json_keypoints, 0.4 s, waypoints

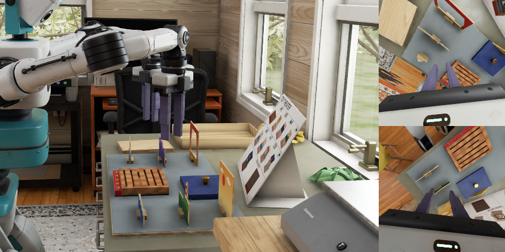R 470 -190 226, -1 0 -100, 70 71 0, 48. L 466 197 189, 0 0 -100, 68 -73 0, 26. Base. Camera 214 -1630 585, 20 95 -22, 98 -20 3
{"right": {"points": [471.0, -190.0, 346.1, 446.2, -214.1, 226.2, 494.1, -165.8, 225.9]}, "left": {"points": [466.1, 197.0, 308.6, 481.1, 179.9, 188.5, 449.9, 213.7, 188.6]}, "base": [0.0, 0.0, 0.000]}

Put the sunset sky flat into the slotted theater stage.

{"right": {"points": [549.8, -217.2, 310.5, 529.0, -222.4, 190.6, 570.0, -212.6, 190.4]}, "left": {"points": [491.7, 233.7, 268.2, 513.7, 226.3, 148.2, 470.3, 241.4, 148.2]}, "base": [0.0, -0.2, 0.000]}
